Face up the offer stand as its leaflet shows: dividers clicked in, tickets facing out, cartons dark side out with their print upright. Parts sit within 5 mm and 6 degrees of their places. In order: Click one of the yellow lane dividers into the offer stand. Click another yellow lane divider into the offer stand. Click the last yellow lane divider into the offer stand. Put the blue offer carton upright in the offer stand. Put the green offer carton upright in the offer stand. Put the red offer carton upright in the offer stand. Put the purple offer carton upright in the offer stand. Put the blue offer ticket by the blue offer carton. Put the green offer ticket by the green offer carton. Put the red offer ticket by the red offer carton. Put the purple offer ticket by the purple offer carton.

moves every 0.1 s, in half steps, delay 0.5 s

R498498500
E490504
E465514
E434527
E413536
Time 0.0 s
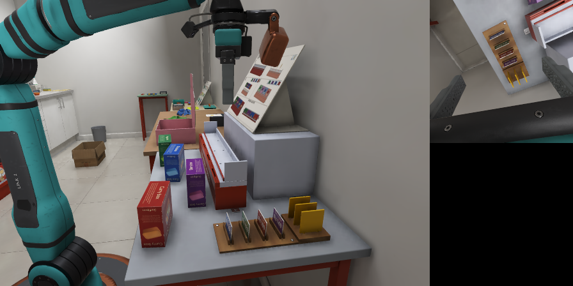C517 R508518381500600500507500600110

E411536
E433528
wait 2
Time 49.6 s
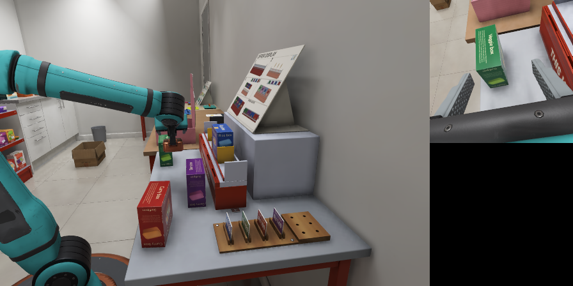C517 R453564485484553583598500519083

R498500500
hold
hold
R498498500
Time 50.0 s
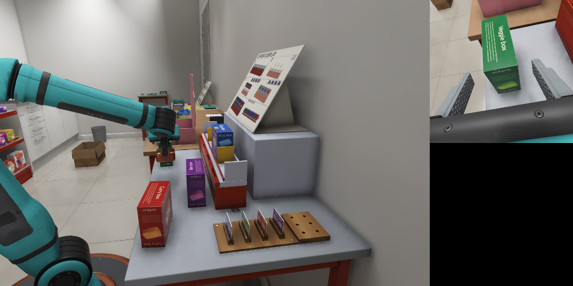C517 R448572490483552584598500520083

R496506511
R491520535502500500500
R487530553
R487532554
R487524542
R492514527
R495506513
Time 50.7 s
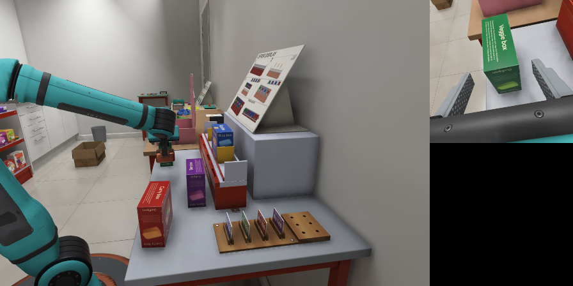C517 R447573491483552584598500520083

R497500505
hold
hold
R498498500500500500462
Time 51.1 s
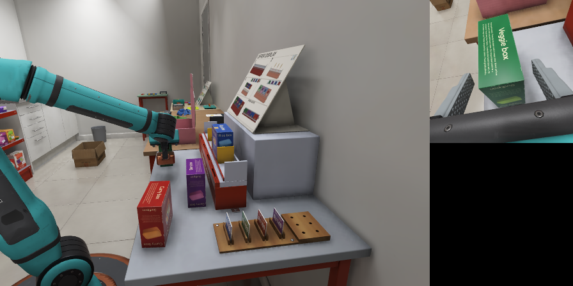C517 R445579500483551584598500520083

hold
hold
hold
hold
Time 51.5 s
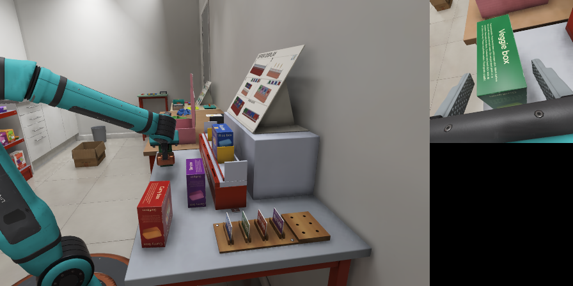C517 R445580501483551584598500520083

hold
hold
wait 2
R498498500500500500490
hold
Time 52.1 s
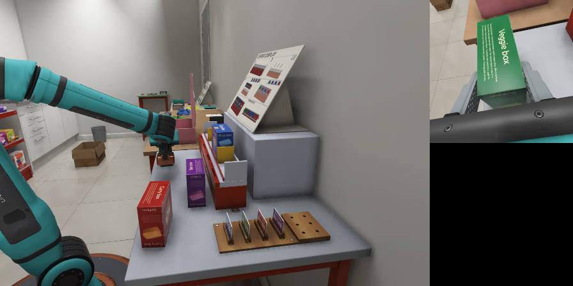C517 R445580501483551584598500520053

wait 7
R497472504487500495500
R494450507474498489500
R491438514455498483500
R490446518443496478500
R493456523436496476500
R492464525434494475500
R492474527434494476500
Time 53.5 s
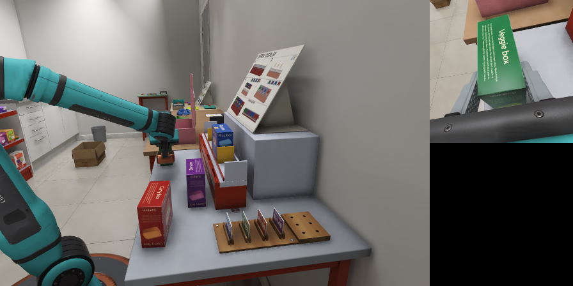C517 R445576502484558580598499520053

R491482527434494477500
R491494526433494480500
R490504526431494480500
R490516526430492483500
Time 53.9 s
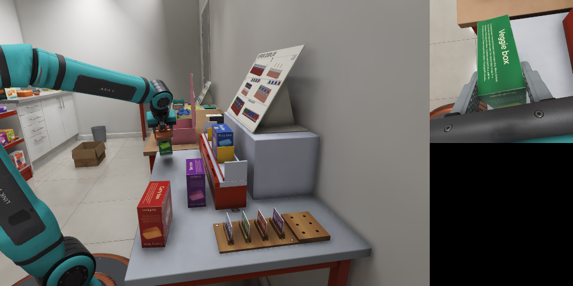C517 R443569505491583556597494524053

R490524524430492483500
R490532522429492484500
R491536518431494485500
R492542514444496489500
